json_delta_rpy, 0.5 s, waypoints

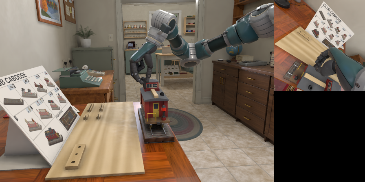R 522 -254 219, -13 3 -99, 96 -23 -13, 4, tips 15 37 124, 24 57 125, 6 55 125, -10 43 56, -22 42 51. Base. Camera 768 464 358, -28 -93 -23, -95 30 -3

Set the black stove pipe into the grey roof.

{"arm": {"position": {"x": -73.5, "y": -16.6, "z": -6.4}, "rotation": {"roll": 0.8, "pitch": 2.7, "yaw": -0.4}, "grip": 0.00, "thumb": {"thumb_x": 0.4, "thumb_y": 11.0, "thumb_z": -3.8}, "index": {"index_x": -1.9, "index_y": -6.2, "index_z": -1.8}, "middle": {"middle_x": -0.3, "middle_y": -4.3, "middle_z": -2.1}, "ring": {"ring_x": -0.2, "ring_y": 0.3, "ring_z": -0.1}, "little": {"little_x": 0.6, "little_y": -0.4, "little_z": 0.4}}, "base": {"forward": -0.2, "left": -0.2, "turn_left": 0.0}}
